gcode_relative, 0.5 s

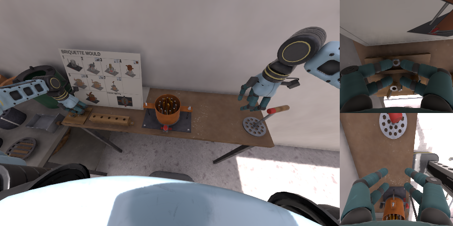R 434 -264 1006, 1 0 -100, -100 0 -1, 33, tips 19 -25 131, 19 25 131, -19 25 131, -19 -25 131. L 428 583 801, 0 0 -100, -8 -100 0, 12, tips 19 14 109, 19 -14 109, -19 -15 109, -19 14 108. Base. Head 7 57. Camera 122 9 1369, 53 6 -84, 12 -99 0

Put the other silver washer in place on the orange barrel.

T1 G91 G1 X0.0 Y0.0 Z0.0 A0.0 B0.0 C0.0 S33.8
T2 G91 G1 X0.0 Y-0.1 Z-0.4 A0.0 B0.0 C0.0 S4.8
T2 M100 (thumb) 0.0 -1.5 0.0
T2 M100 (index) 0.0 -0.5 0.0
T2 M100 (middle) 0.0 6.7 0.5
T2 M100 (ring) 0.0 -4.5 0.3
